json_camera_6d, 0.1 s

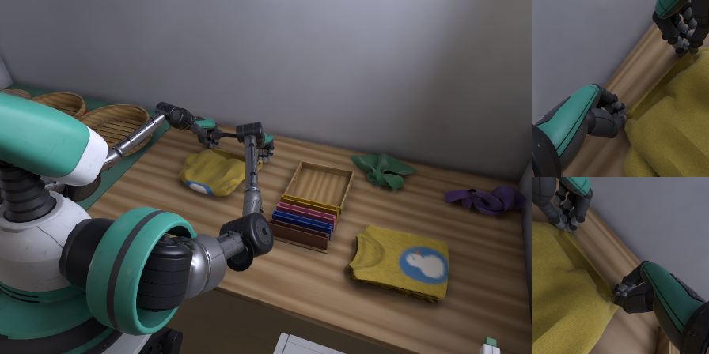R -30 -55 1332, 7 72 69, 14 -69 71, 0, tips 15 40 125, 23 52 126, 4 51 127, -12 47 122, -28 49 110. L -189 -106 1402, 9 70 70, -70 55 -46, 0, tips 17 -48 120, 23 -57 125, 4 -53 123, -12 -51 122, -28 -53 109. Base. Camera 1680, -3 -76 -65
{"right": {"position": [-0.030, -0.055, 1.332], "rotation": [-0.987, -0.053, 0.150, 0.145, -0.693, 0.706], "gripper": 0.000, "thumb": [0.015, 0.040, 0.125], "index": [0.023, 0.052, 0.126], "middle": [0.004, 0.051, 0.127], "ring": [-0.012, 0.047, 0.122], "little": [-0.028, 0.049, 0.110]}, "left": {"position": [-0.189, -0.106, 1.402], "rotation": [0.709, 0.453, -0.541, -0.700, 0.546, -0.460], "gripper": 0.000, "thumb": [0.017, -0.048, 0.120], "index": [0.023, -0.057, 0.125], "middle": [0.004, -0.053, 0.123], "ring": [-0.012, -0.051, 0.122], "little": [-0.028, -0.053, 0.109]}, "base": [0.000, 0.000, 0.000]}

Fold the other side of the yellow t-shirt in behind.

{"right": {"position": [-0.031, -0.065, 1.320], "rotation": [-0.986, -0.044, 0.158, 0.143, -0.708, 0.691], "gripper": 0.000, "thumb": [0.020, 0.077, 0.106], "index": [0.018, 0.029, 0.115], "middle": [0.005, 0.039, 0.120], "ring": [-0.012, 0.047, 0.122], "little": [-0.028, 0.050, 0.110]}, "left": {"position": [-0.191, -0.121, 1.386], "rotation": [0.709, 0.459, -0.535, -0.700, 0.547, -0.459], "gripper": 0.000, "thumb": [0.019, -0.070, 0.108], "index": [0.020, -0.038, 0.117], "middle": [0.004, -0.047, 0.121], "ring": [-0.012, -0.051, 0.122], "little": [-0.028, -0.053, 0.109]}, "base": [0.000, 0.000, 0.000]}
